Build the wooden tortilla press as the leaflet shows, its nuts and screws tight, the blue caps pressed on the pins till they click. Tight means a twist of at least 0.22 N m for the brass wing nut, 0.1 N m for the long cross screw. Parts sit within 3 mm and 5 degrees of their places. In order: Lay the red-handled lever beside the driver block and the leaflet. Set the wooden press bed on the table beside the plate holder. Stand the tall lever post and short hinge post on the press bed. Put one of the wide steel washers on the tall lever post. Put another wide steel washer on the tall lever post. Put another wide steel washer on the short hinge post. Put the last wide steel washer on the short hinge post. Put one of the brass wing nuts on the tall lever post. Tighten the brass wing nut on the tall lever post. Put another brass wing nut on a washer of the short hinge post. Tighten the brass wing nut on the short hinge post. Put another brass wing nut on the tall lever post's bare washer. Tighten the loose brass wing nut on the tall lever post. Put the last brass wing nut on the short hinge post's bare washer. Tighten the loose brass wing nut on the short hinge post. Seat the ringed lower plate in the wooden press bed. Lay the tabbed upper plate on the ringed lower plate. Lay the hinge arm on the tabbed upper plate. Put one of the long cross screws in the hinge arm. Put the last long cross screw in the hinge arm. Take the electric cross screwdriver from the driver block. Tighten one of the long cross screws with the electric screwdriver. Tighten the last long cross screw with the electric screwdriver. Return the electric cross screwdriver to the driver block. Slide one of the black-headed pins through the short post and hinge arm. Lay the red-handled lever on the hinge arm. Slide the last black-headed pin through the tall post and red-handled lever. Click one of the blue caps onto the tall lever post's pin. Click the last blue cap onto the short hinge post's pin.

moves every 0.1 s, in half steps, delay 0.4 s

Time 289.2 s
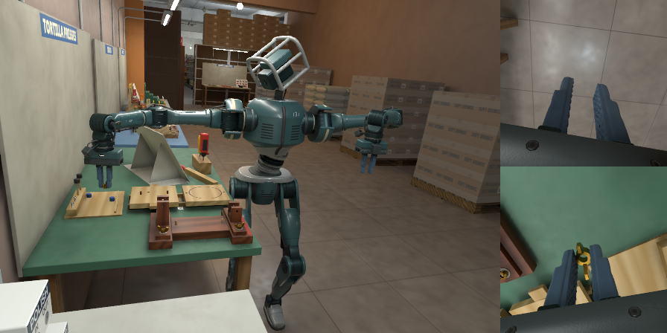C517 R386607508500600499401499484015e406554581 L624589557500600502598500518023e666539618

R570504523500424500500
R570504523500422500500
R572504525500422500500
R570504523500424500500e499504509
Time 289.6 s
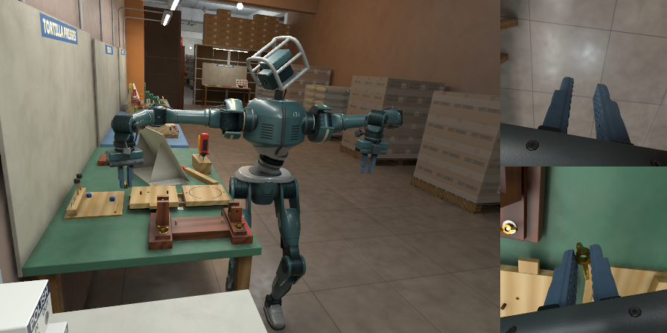C517 R401608513500600499426500433015e404554589 L624589557500600502598500518023e666539618

R570506523500424500500e500506504
R571506526502422501500e499504502
R571504526500422500500e501500498
R570504523500424500500e502500494
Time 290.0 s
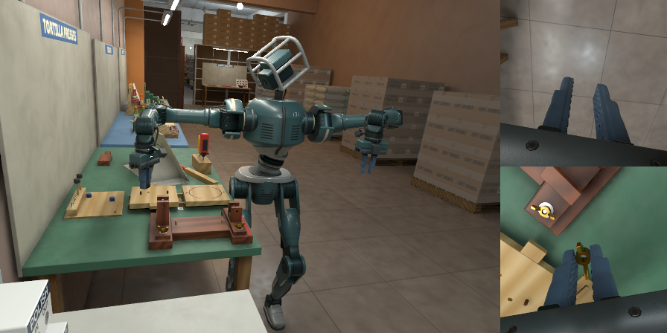C517 R416609518500600499474499403015e403554593 L624589557500600502598500518023e666539618

R569504522500426500500
R570506523500424500500
R570506523500424500500
R572504525502424501500
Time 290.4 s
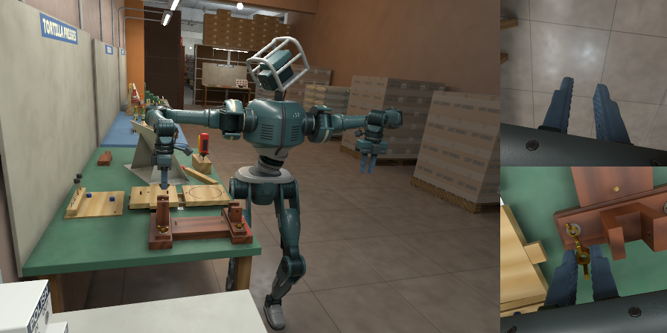C517 R432610523500600499531499405015e403554594 L624589557500600502598500518023e666540618

R570504523502424501500
R570506523500422500500
R570504523500424500500e509498463
R570504523500424500500e515494458 Le499494502
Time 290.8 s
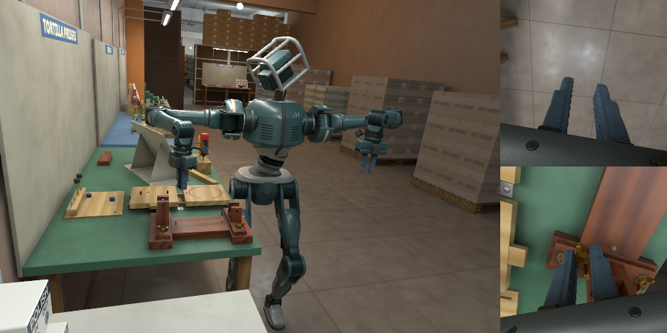C517 R447611529500600499577499437015e403555591 L624589557500600502598500518023e666540618

R570504523500424500500
R570504523500424500500
R570506523502424501500
R569508522500426500500
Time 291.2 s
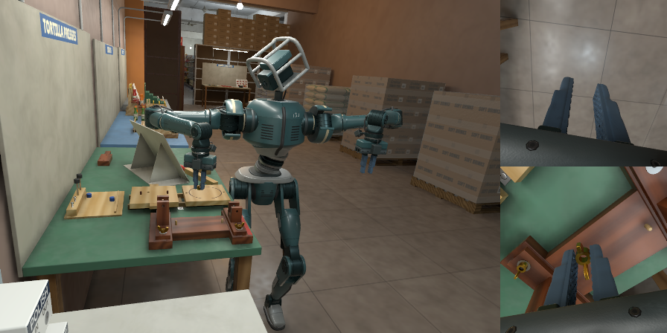C517 R462612534500600499599500489015e405555584 L624589557500600502598500518023e666540618

R564512522500430500500
R553524517500442500500
R541536514500456500500e524506463
R522538507500476500500
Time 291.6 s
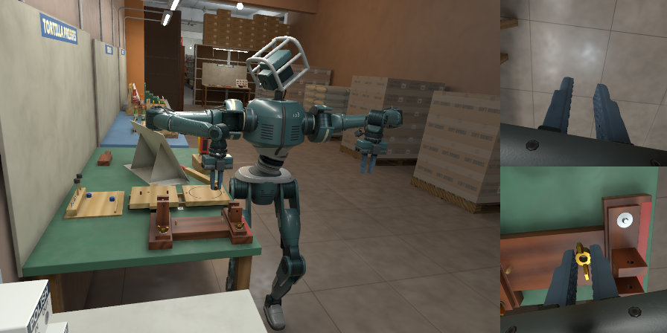C517 R478613539500600500590500545015e410555572 L624589557500600502598500518023e666539618

R509532501
R502520501
R500508500500500500500
hold
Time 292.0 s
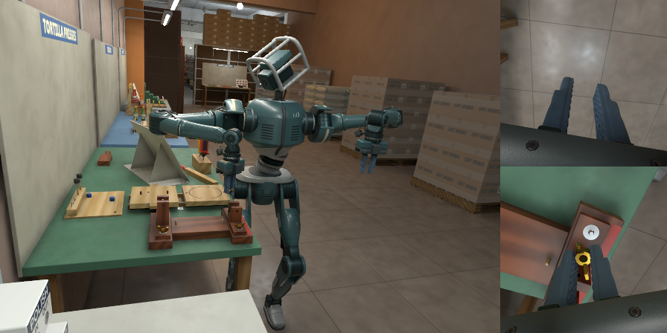C517 R489618543500600500562500578015e416557562 L624589557500600502598500518023e666539618

hold
R499508502
R501520503
R500534504
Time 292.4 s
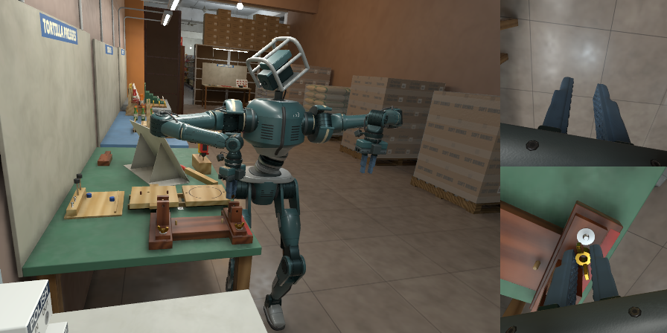C517 R490622543500600500559500581015e418558561 L624589557500600502598500518023e666539618

R501540506501500498500
R501534503
R502522501
R500510500
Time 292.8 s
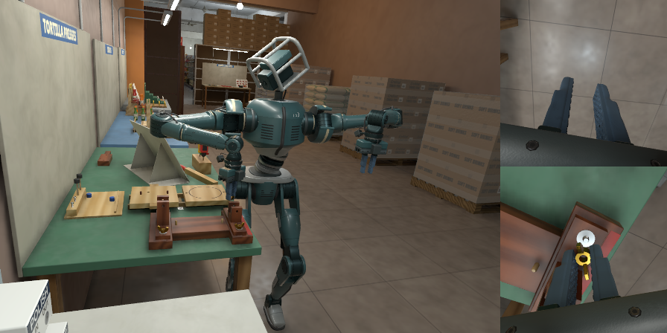C517 R490624543500600500559501581015e418559561 L624589557500600502598500518023e666539618

R500504500
hold
hold
hold
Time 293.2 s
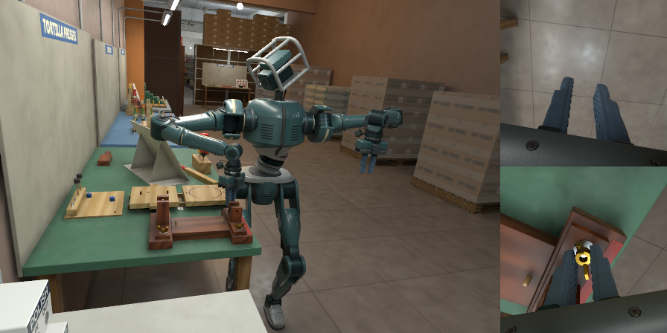C517 R490631544500600500559500581015e418561560 L624589557500600502598500518023e666539618

R502502497
R505508496
R504510498
R500510500
R500500500500500500500
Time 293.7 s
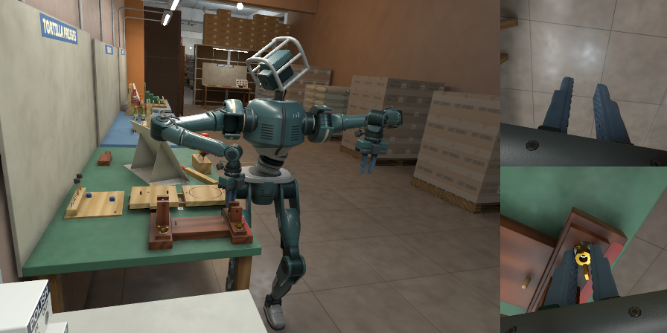C517 R490632544500600500559500581015e418561560 L624589557500600502598500518023e666539618

hold
hold
hold
hold
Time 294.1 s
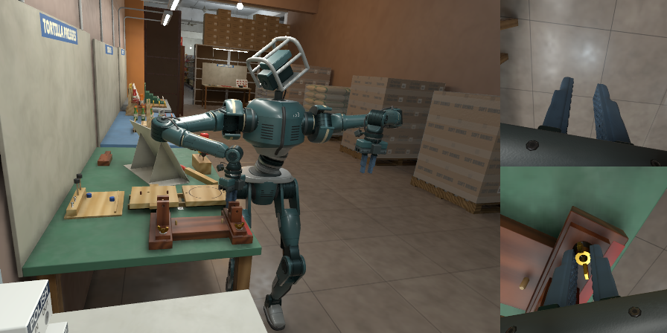C517 R491633544500600500559500581015e419562560 L624589557500600502598500518023e666539618

hold
R500500500498500499500
R502502501
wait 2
R503502499
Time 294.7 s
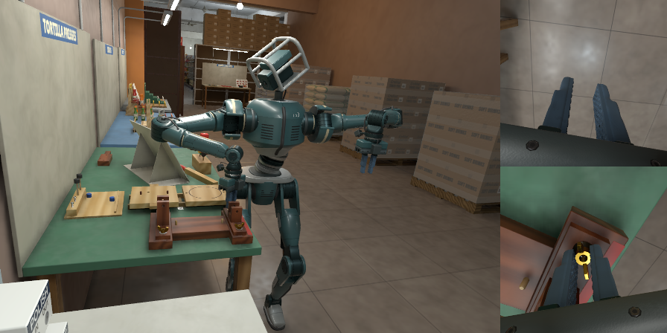C517 R491633544500600500559500581015e419562559 L624589557500600502598500518023e666539618

hold
R502502497
hold
hold
R499502497
hold
R498502499
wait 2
R500502500
